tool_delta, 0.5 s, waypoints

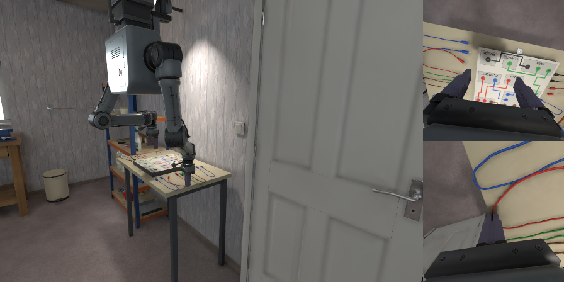R -141 538 1259, 0 100 0, -55 0 84, 2. L -416 344 1476, 0 100 0, -65 0 76, 94. Base. Camera 1355, 0 20 98, 100 -2 0

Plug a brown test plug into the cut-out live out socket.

R500500499499500500525
